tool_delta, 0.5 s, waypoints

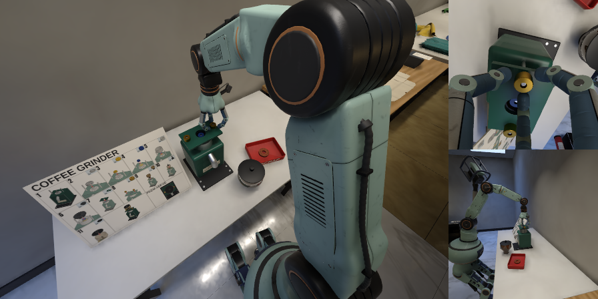R -45 459 467, 0 100 1, 30 1 -95, 35, tips 0 -26 147, 22 12 147, -22 13 146. Base. Head -22 53. Camera 1452, 0 80 60, 100 0 0

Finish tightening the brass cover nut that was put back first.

R500500500500500520486t500509500i493497500m506497500 B500500500
